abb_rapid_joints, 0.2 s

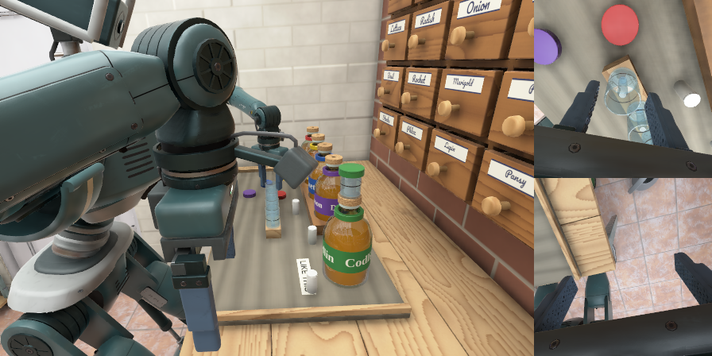R joints 118 80 -95 130 -72 104 -129, 310 -318 234, 0 0 -100, 0 -100 0, 110. L joints 107 65 -117 124 -90 77 -73, 366 269 89, 0 0 -100, 77 -64 0, 52. Torso joints 336. Base. Camera 371 -546 443, -2 93 -38, 100 0 -5
T_ROB_R: MoveAbsJ [118.1,80.5,-95.5,129.6,-71.9,104.0,-128.9], vmax, fine, tool0;
T_ROB_R: g_MoveTo 110.0;
T_ROB_L: MoveAbsJ [107.0,65.4,-116.6,124.2,-90.3,77.0,-72.5], vmax, fine, tool0;
T_ROB_L: g_MoveTo 52.4;
Set_torso [336.3];
Set_base [0.0,0.0,0.0];

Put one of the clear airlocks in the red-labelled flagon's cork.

T_ROB_L: MoveAbsJ [105.7,65.2,-117.1,124.1,-91.7,75.9,-72.2], vmax, fine, tool0;
Set_base [-0.1,0.0,0.0];
